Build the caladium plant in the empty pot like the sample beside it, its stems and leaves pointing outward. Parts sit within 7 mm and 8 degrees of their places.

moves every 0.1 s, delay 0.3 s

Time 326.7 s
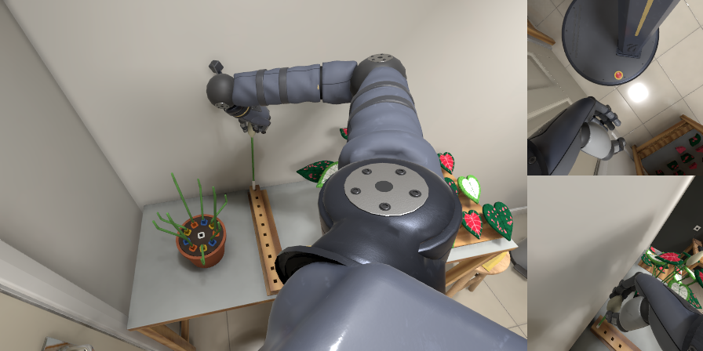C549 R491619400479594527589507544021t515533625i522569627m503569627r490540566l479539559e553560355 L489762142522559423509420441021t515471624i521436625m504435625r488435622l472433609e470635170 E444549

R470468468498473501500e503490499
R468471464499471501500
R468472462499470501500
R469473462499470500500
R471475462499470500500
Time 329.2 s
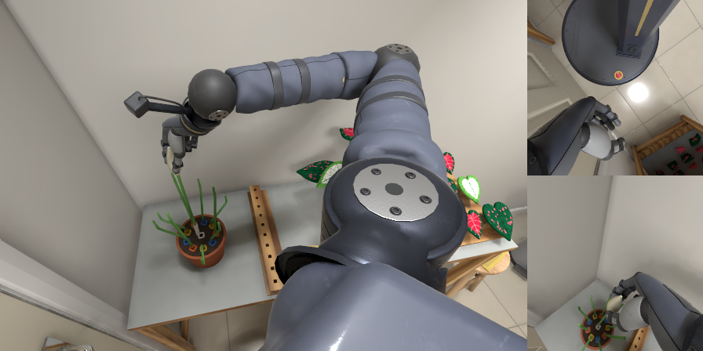C549 R453599340475594477447507585021t515533625i522569627m503569627r490540566l479539559e557556354 L489762142522559423509420441021t515471624i521436625m504435625r488435622l472433609e470635170 E444549

R499504500501497499500
R499505500501496499500
R499505500501497499500
R499505500501497500500
R499505500501497500500
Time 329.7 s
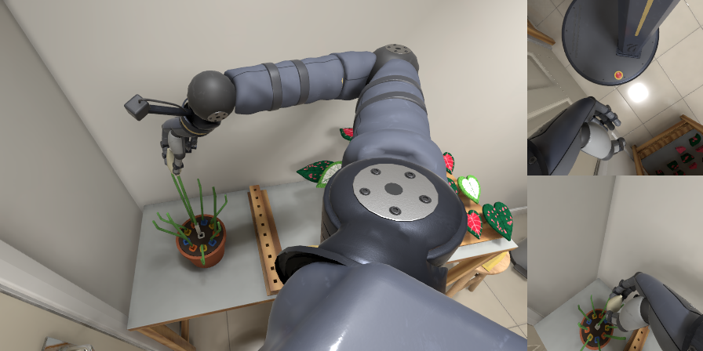C549 R453600340476594477445507583021t515533625i522569627m503569627r490540566l479539559e556556354 L489762142522559423509420441021t515471624i521436625m504435625r488435622l472433609e470635170 E444549

hold
hold
hold
R500499499501500500500
R501499498502500500500
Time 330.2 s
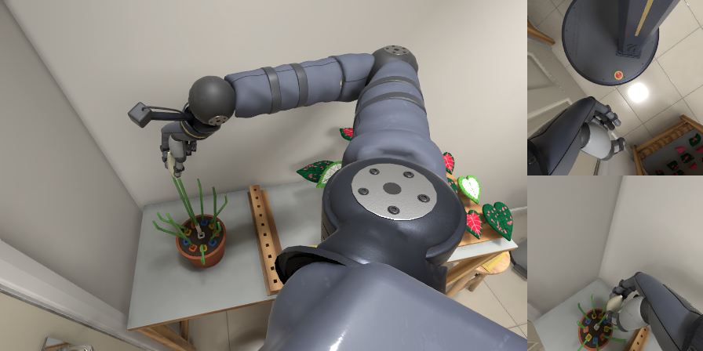C549 R453602340478595477441506581021t515533625i522569627m503569627r490540566l479539559e556556354 L489762142522559423509420441021t515471624i521436625m504435625r488435622l472433609e470635170 E444549

R501498498502500501500
R501498498
R501499497501499501500
R501499498502499501500
R501499499
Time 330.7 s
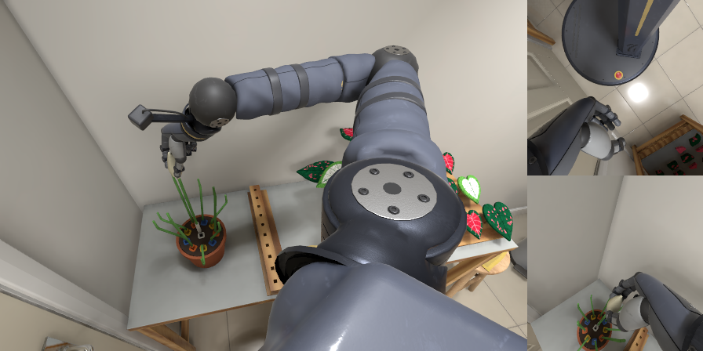C549 R453602340477595479441504581021t515533625i522569627m503569627r490540566l479539559e556556354 L489762142522559423509420441021t515471624i521436625m504435625r488435622l472433609e470635170 E444549

hold
hold
R499501501499500499500
R499501502498501499500
R499501502498501499500
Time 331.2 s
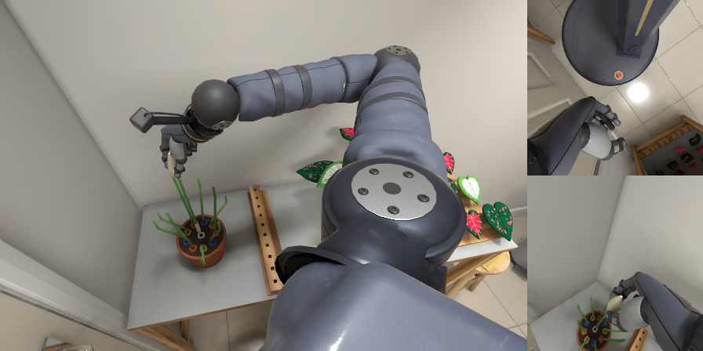C549 R453601339476595481441501581021t515533625i522569627m503569627r490540566l479539559e557556354 L489762142522559423509420441021t515471624i521436625m504435625r488435622l472433609e470635170 E444549

R499501502498501499500
R499501502
R499501502499501500500
hold
R500501500
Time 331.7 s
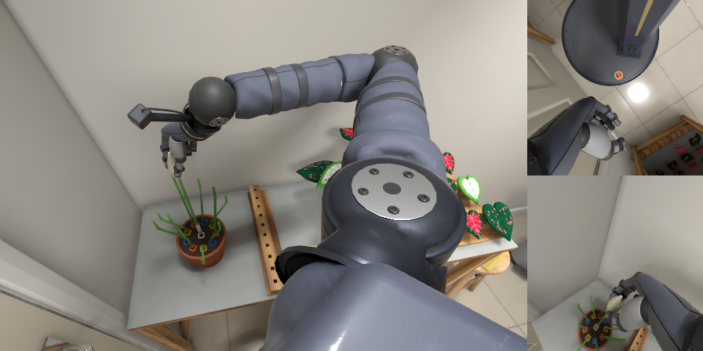C549 R453602340478595478442505581021t515533625i522569627m503569627r490540566l479539559e556556354 L489762142522559423509420441021t515471624i521436625m504435625r488435622l472433609e470635170 E444549

hold
hold
R500502499
R501505499
R501506500
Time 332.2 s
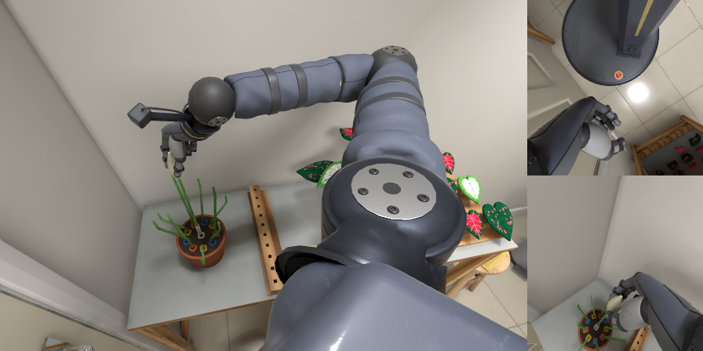C549 R453602341478595478442506582021t515533625i522569627m503569627r490540566l479539559e556556354 L489762142522559423509420441021t515471624i521436625m504435625r488435622l472433609e470635170 E444549

R501506500
R500505500
R500504500
R500503500
R500501500
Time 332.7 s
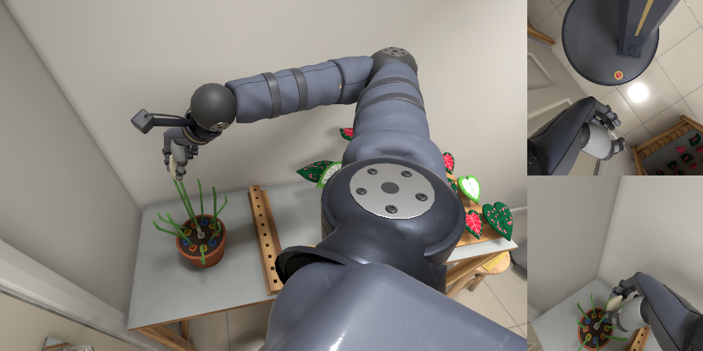C549 R453605340478595478443506582021t515533625i522569627m503569627r490540566l479539559e556557354 L489762142522559423509420441021t515471624i521436625m504435625r488435622l472433609e470635170 E444549

hold
hold
R499506500
R499512501
R499515501
R499515500
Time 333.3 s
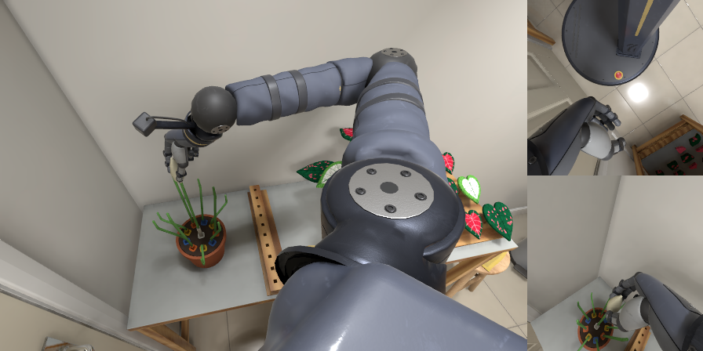C549 R453606341478595478443506582021t515533625i522569627m503569627r490540566l479539559e556557354 L489762142522559423509420441021t515471624i521436625m504435625r488435622l472433609e470635170 E444549

R500513500
R501508500
R501504499
hold
R500500500
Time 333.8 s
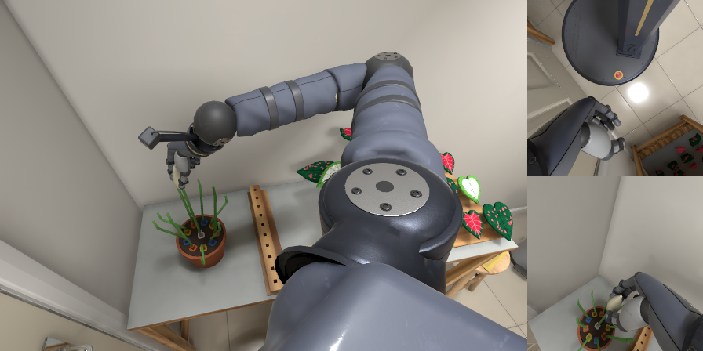C549 R453613341478595478443506582021t515533625i522569627m503569627r490540566l479539559e556559354 L489762142522559423509420441021t515471624i521436625m504435625r488435622l472433609e470635170 E444549

hold
Rt499496500i500503500m500503500
Rt499494501m500502500
Rt500493501
Rt500494501i500502500m500502500
Rt499497500i499502500m501502500
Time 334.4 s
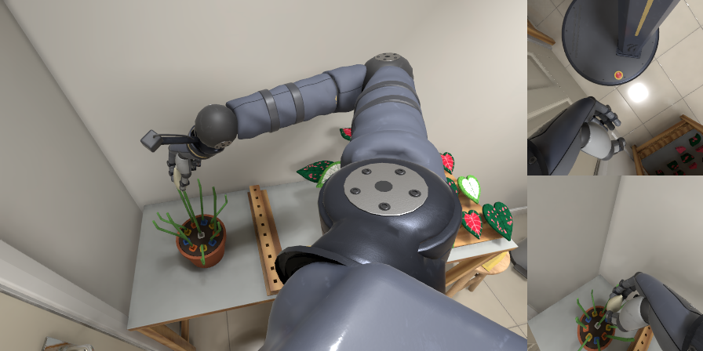C549 R453614341478595478442506582022t515533625i522570627m503570627r490540566l479539559e556559354 L489762142522559423509420441021t515471624i521436625m504435625r488435622l472433609e470635170 E444549

Rt499498499
Rt499499499i499502500m501502500
Rt499498499
Rt499497499i500502499m500502499
Rt499497499m500502499
